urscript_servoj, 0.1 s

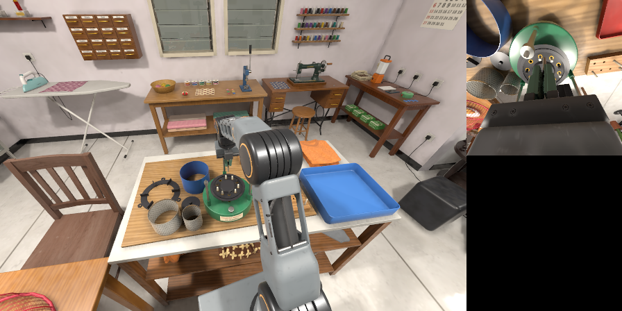R joints 1 30 86 -2 60 8, 581 -17 221, 7 -3 -100, -14 -99 2, 6. Torso joints 506. Base. Camera 21 141 744, 73 -24 -64, -31 -95 0
servoj([0.0224, 0.5288, 1.4936, -0.0355, 1.0480, 0.1327])
rq_move(240)
set_torso([0.506])
set_base([0.000, 0.000, 0.0000])

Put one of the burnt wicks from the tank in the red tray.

servoj([0.1165, 0.5566, 1.4746, -0.0617, 0.9892, 0.0522])
rq_move(255)
set_base([0.000, 0.000, -0.0002])
